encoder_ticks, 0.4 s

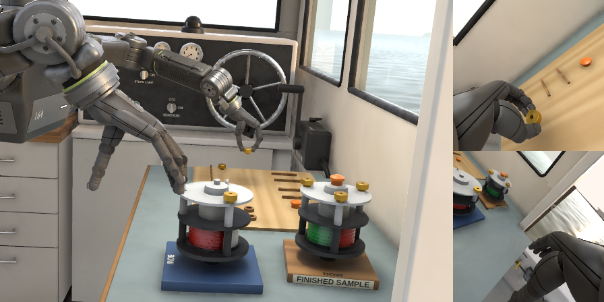R joints 135 100 -116 111 95 -73 -7, 423 -439 269, 0 0 -100, 94 34 0, 81, tips 13 -10 103, 18 89 104, 3 90 105, -11 90 102, -24 88 86. L joints 85 85 -98 107 56 -52 54, 498 451 126, 0 0 -100, -95 -32 0, 18, tips 13 -25 104, 20 -56 105, 6 -55 105, -8 -34 48, -18 -34 43. Torso joints 774. Base. Camera 596 -1068 467, -10 97 -23, 99 12 7
3589,3181,725,3308,3126,1216,1971,81,13,-10,103,18,89,104,3,90,105,-11,90,102,-24,88,86,3016,3014,935,3262,2683,1456,2665,18,13,-25,104,20,-56,105,6,-55,105,-8,-34,48,-18,-34,43,774,0,0,2048

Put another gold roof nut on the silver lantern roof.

3593,3183,720,3309,3124,1217,1971,81,13,-10,103,18,89,104,3,90,105,-11,90,102,-24,88,86,3071,2889,957,3355,2672,1315,2762,3,14,-35,101,19,-52,104,5,-51,103,-9,-36,47,-18,-35,43,775,0,0,2048
